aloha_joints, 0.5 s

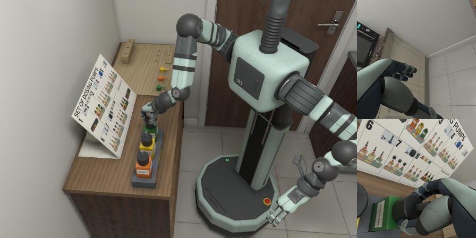R joints 131 -10 26 106 55 -22 77, 474 -189 150, -1 0 -100, 25 -97 0, 42, tips 13 12 105, 20 67 106, 5 67 105, -8 34 55. L joints 128 112 77 133 80 8 -73, 341 419 192, 1 1 -100, -100 5 -1, 81, tips 13 10 103, 18 -89 104, 3 -89 105, -11 -90 102. Torso joints 776. Base. Camera 849 584 1067, -38 -57 -73, -83 56 0
[2.230, 1.962, 1.338, 2.318, 1.395, 0.133, -1.276, 1.00, 0.013, 0.010, 0.103, 0.018, -0.089, 0.104, 0.003, -0.089, 0.105, -0.011, -0.090, 0.102, 2.288, -0.169, 0.447, 1.847, 0.957, -0.387, 1.341, 0.53, 0.013, 0.012, 0.105, 0.020, 0.067, 0.106, 0.005, 0.067, 0.105, -0.008, 0.034, 0.055, 0.776, 0.000, 0.000, 0.000]

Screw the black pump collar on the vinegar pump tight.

[2.230, 1.962, 1.338, 2.318, 1.395, 0.133, -1.276, 1.00, 0.013, 0.010, 0.103, 0.018, -0.089, 0.104, 0.003, -0.089, 0.105, -0.011, -0.090, 0.102, 2.287, -0.169, 0.447, 1.847, 0.957, -0.387, 1.341, 0.28, 0.016, 0.048, 0.092, 0.018, 0.046, 0.101, 0.004, 0.046, 0.099, -0.008, 0.034, 0.050, 0.776, 0.000, 0.000, 0.000]
